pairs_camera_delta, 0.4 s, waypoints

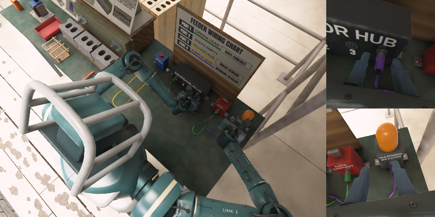R 347 71 963, 49 -25 83, 75 60 -26, 38. L 179 -70 1133, 53 -32 79, 75 61 -26, 38. Base. Camera 1071, 0 -40 -92

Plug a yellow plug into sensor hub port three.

R: position x=+0 y=+0 z=+0 | L: position x=-41 y=-16 z=-36
